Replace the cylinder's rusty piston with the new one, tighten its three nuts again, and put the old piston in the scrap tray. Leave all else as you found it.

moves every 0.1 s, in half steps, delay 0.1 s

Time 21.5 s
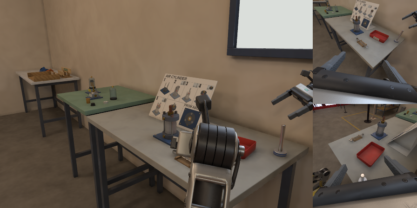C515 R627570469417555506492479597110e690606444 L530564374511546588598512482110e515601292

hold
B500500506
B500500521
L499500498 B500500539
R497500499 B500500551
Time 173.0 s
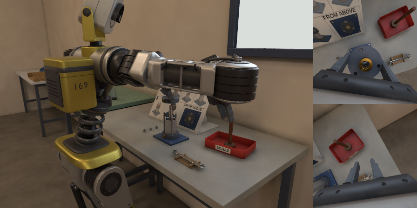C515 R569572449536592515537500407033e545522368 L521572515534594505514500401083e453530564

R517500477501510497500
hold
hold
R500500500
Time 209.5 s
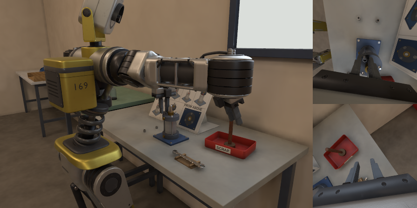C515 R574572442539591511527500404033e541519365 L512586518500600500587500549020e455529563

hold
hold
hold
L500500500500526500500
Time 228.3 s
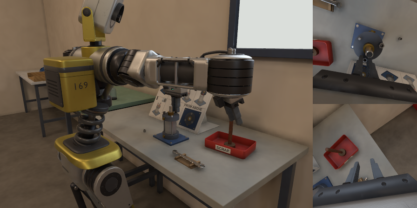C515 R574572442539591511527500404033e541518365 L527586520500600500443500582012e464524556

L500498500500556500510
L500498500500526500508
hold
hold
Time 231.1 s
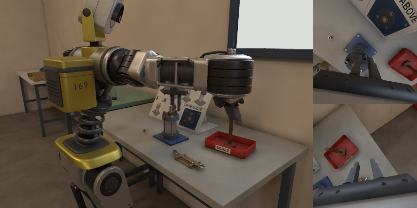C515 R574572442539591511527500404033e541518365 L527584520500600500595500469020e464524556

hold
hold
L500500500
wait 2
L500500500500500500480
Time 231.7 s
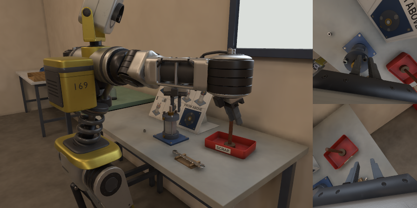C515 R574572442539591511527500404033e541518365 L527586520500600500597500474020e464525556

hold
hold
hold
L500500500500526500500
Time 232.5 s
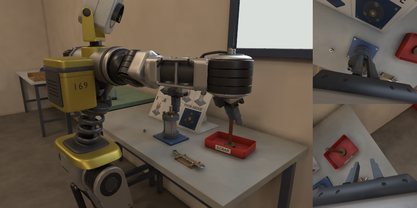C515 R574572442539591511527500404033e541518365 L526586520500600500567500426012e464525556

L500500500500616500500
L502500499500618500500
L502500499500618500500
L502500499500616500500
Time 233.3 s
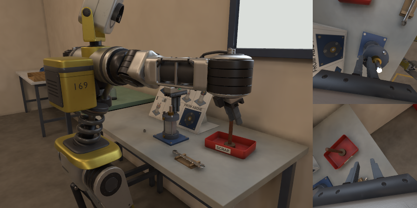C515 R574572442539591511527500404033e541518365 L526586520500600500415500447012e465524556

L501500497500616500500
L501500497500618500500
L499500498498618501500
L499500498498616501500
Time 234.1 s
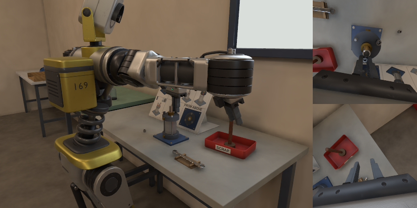C515 R574572442539591511527500404033e541518365 L527586520501600500450500587012e464524556

L499500498499526503508
hold
L501500502500500500500
L500498500500496500500
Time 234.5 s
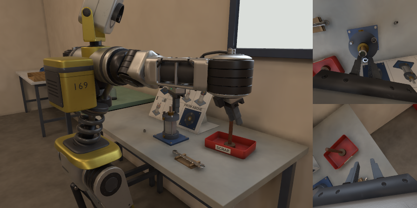C515 R574572442539591511527500404033e541518365 L527586520500600500474500597020e465523556

L498492501500488500500
L500488500500460500500
L500490500500422500500
L500494500500394500500e502492499
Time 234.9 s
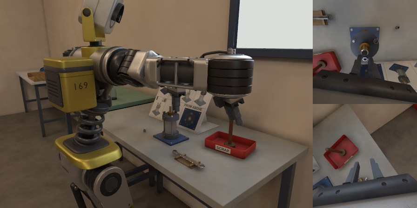C515 R574572442539591511527500404033e541518365 L527584520500600500454500589020e465523556

L500498500500386500500
L500500500500384500500
L500502500500384500500
L501500502500384500500
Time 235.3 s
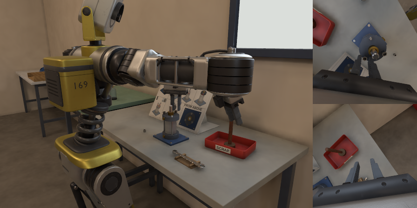C515 R574572442539591511527500404033e541518365 L527584520500600500406500534020e465522556

L500500500500386500500
L500500500500386500500
L498500496500384500500
L500500500500384500500
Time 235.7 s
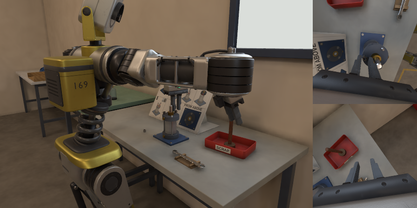C515 R574572442539591511527500404033e541518365 L527584520500600500418500442020e464522556

L500500500500384500500
L500500500500384500500e504494498
L501500497500386500500
L500498500500386500500
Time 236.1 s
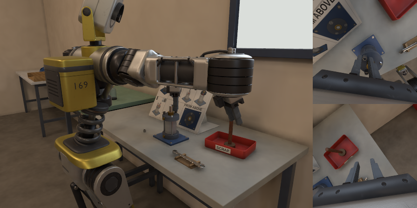C515 R574572442539591511527500404033e541518365 L527584520500600500491500400020e464522556

L500500500500384500500
L500500500500384500500
L500500500500384500500
L500502500500396500500
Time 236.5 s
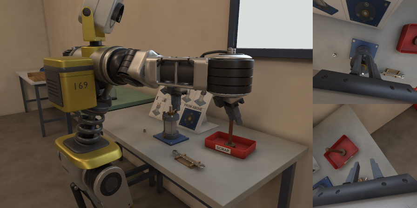C515 R574572442539591511527500404033e541518365 L527584520500600500570500429020e464522556

L500508500500418500500
L500510500500448500500
L500510500501476502500
L500508500
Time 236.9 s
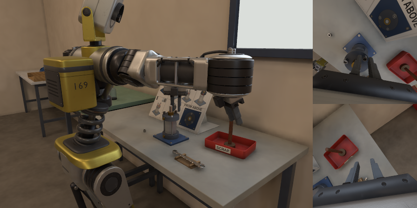C515 R574572442539591511527500404033e541518365 L527585520500600500596500472020e464523556

L500504500500500500500
hold
hold
L500500500500500500480
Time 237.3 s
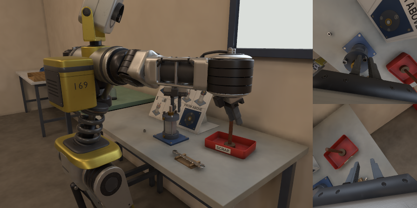C515 R574572442539591511527500404033e541518365 L527586520500600500597500474020e465524556

hold
hold
hold
L500500500500526500500
L500500500500574500500
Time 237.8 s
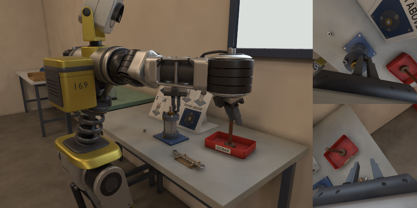C515 R574572442539591511527500404033e541518365 L527586520500600500597500474012e465524556

L500500500500606500500
L500500500500616500500
L500500500500616500500
L500500500500616500500
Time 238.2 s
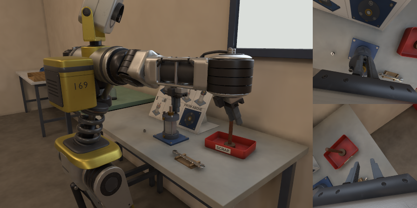C515 R574572442539591511527500404033e541518365 L526586520500600500559500419012e465524556

L500500500500616500500
L500500500500618500500
L500500500500618500500
L500500500500616500500
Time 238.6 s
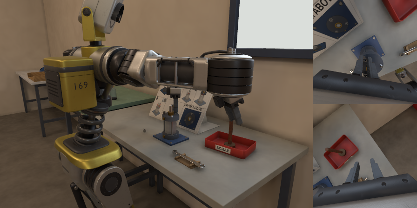C515 R574572442539591511527500404033e541518365 L526586520500600500476500403012e465523556

L500500500500616500500
L500500500500618500500
L499500498500618500500
L499500498500616500500
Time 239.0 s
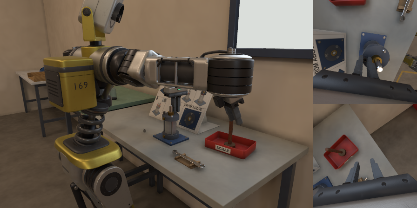C515 R574572442539591511527500404033e541518365 L527586520500600500410500457012e464523556

L499500498501616502500
L499500498501618502500
L499500498498618501500
L499500498498616501500
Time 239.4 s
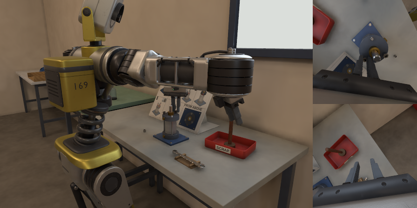C515 R574572442539591511527500404033e541518365 L527586520500600501409500541012e465523556

L499500498500606500500
L499500498500586500500
L499500498500556500510
L499500498501526502508
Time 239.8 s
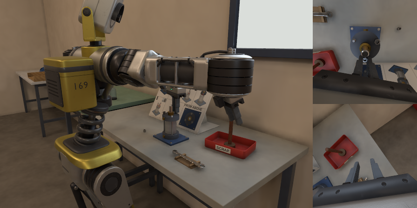C515 R574572442539591511527500404033e541518365 L527586520501600500457500590012e464523556

hold
L501500502500500500500
L501496502500496500500
L500488500500488500500
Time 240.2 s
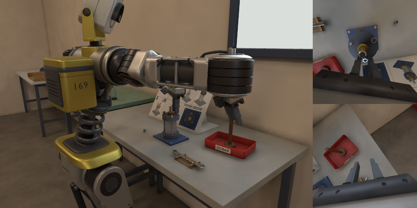C515 R574572442539591511527500404033e541518365 L527586520500600500474500597020e465523556

L500486500500460500500
L500490500500420500500
L500496500500394500500
L500498500500386500500
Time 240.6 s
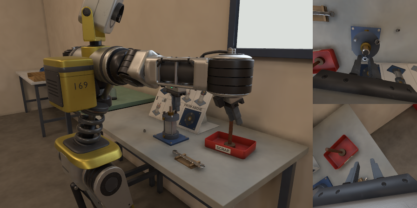C515 R574572442539591511527500404033e541518365 L527584520500600500454500589020e465522556

L500500500500386500500e502496499
L500500500500386500500
L500500500500384500500
L500500500500384500500
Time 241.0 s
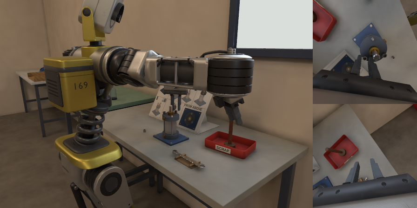C515 R574572442539591511527500404033e541518365 L527584520500600500403500525020e465521556

L500500500500384500500
L499502498500384500500
L500500500502384499500
L500500500502386499500
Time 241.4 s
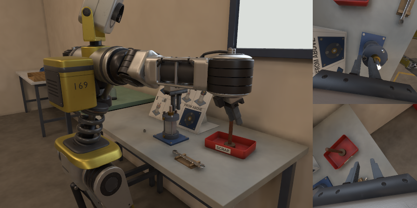C515 R574572442539591511527500404033e541518365 L527584520500600500419500442020e465522556

L500502500500386500500
L499502498500384500500e502496499
L500500500500384500500
L500500500500384500500
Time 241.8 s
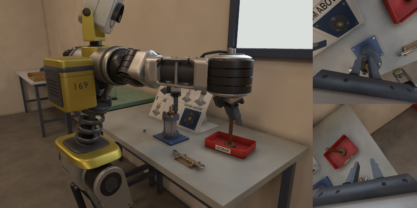C515 R574572442539591511527500404033e541518365 L526584520500600500502500400020e465521556

L501500502500384500500
L501500502500386500500
L500502500500398500500
L500506500500418500500
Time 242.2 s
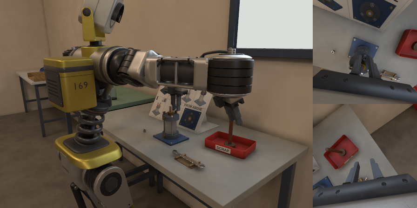C515 R574572442539591511527500404033e541518365 L527584520500600500577500436020e465521556

L500510500500446500500
L500512500500476500500
L500510500
hold
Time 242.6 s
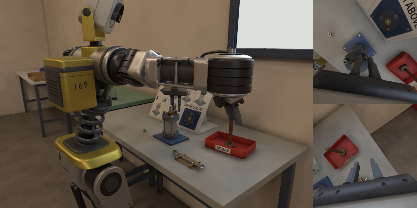C515 R574572442539591511527500404033e541518365 L527585520500600500596500473020e464523556

hold
hold
L500500500500500500480
hold
hold
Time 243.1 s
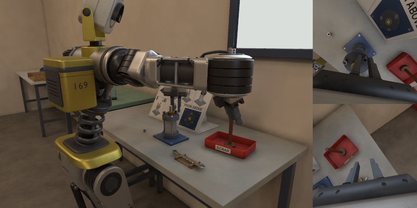C515 R574572442539591511527500404033e541518365 L527586520500600500597500474018e465523556

hold
L500500500500526500500
L500498500500572500500
L499498498500604500500
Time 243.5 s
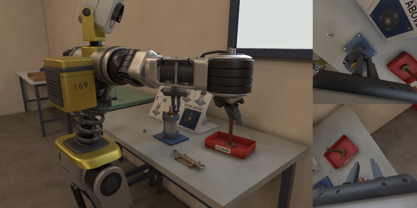C515 R574572442539591511527500404033e541518365 L527586520500600500594500467012e465523556

L499498498500616500500
L499498498500618500500
L501498497500616500500
L501498497500616500500
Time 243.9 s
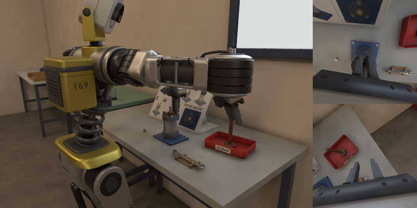C515 R574572442539591511527500404033e541518365 L527586520500600500540500408012e465523556

L501498497500618500500
L501498497500618500500
L501498497500618500500
L501498497500618500500
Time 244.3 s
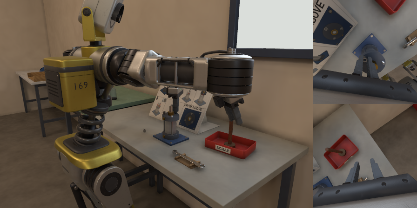C515 R574572442539591511527500404033e541518365 L527586520500600500455500411012e465523556

L501498497498616501500
L501498497498616501500
L501498497497618499500
L501498497497618499500
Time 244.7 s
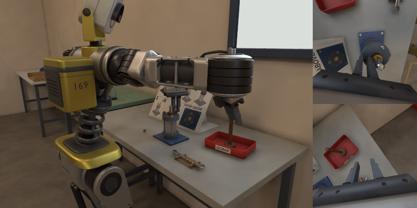C515 R574572442539591511527500404033e541518365 L527586520500600501403500477012e465523556

L501498497500616500500
L499498498500616500500
L499498498500618500500
L499498498498606501500
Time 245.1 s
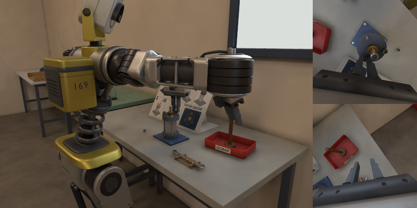C515 R574572442539591511527500404033e541518365 L527586520500600500414500551012e465523556

L499500498498586501500
L499498498500558500510
L499498498500526500508
L500500500
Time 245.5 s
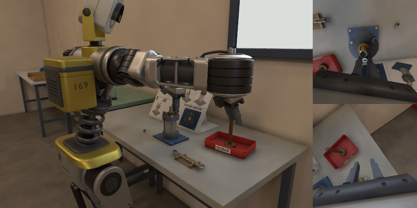C515 R574572442539591511527500404033e541518365 L527586520500600500468500595015e465523556

hold
L500498500500496500500
L500488500500488500500
L500484500500460500500e501482502
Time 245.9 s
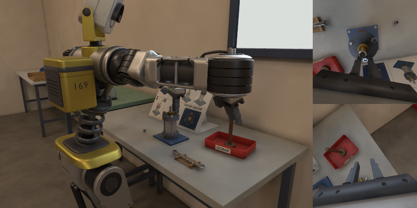C515 R574572442539591511527500404033e541518365 L527586520500600500474500596020e465523556

L501490502500420500500e497486499
L500494500500394500500
L500498500500386500500
L500500500500386500500
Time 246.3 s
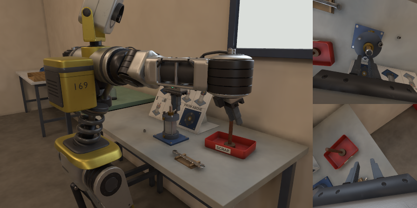C515 R574572442539591511527500404033e541518365 L527584520500600500429500571020e465520556

L500500500500386500500
L500500500500384500500
L500500500500384500500
L500500500500384500500
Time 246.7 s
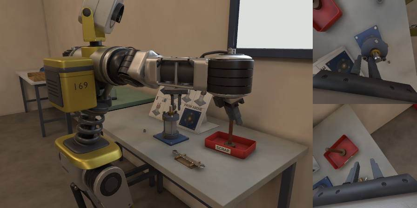C515 R574572442539591511527500404033e541518365 L527583520500600500400500492020e465520556

L499502498500384500500
L500500500500386500500
L500500500500386500500
L500502500500384500500
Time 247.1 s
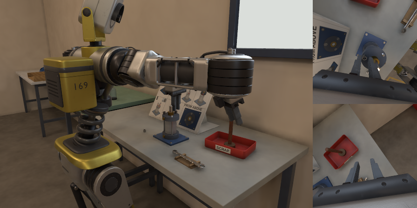C515 R574572442539591511527500404033e541518365 L526583520500600500441500419020e465520556

L500502500500384500500
L500500500502384499500
L500498500502384499500
L500500500500386500500e503494501
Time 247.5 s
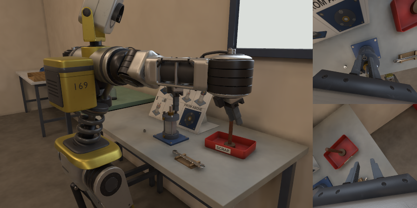C515 R574572442539591511527500404033e541518365 L526584520500600500512500401020e465521556

L500500500500386500500
L500502500500396500500
L500508500500416500500
L500512500500446500500
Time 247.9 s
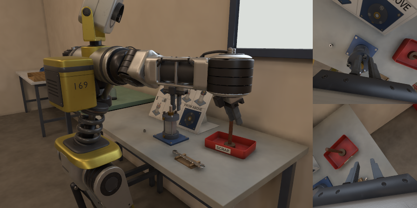C515 R574572442539591511527500404033e541518365 L527584520500600500587500451020e465520556

L500512500500476500500
L500510500
hold
hold
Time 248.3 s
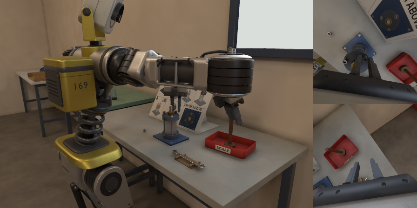C515 R574572442539591511527500404033e541518365 L527586520500600500597500475020e465521556

hold
L500500500500500500480
hold
hold
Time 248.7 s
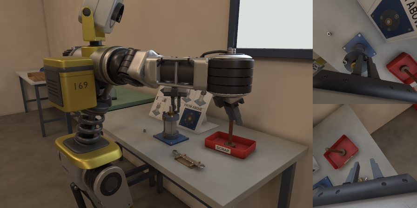C515 R574572442539591511527500404033e541518365 L527586520500600500597500474012e465521556

hold
L500500500500528500500
L500498500500576500500
L501498502500608500500
